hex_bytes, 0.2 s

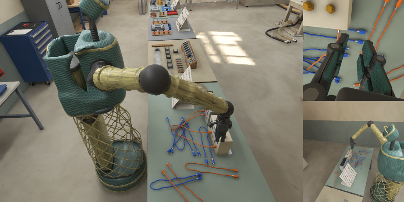R 367 923 730, 6 100 -1, -17 0 -98, 28. Base. Camera 1141, -3 65 76, 100 5 0

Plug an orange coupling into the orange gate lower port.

960A207227EF80488AC09800800800
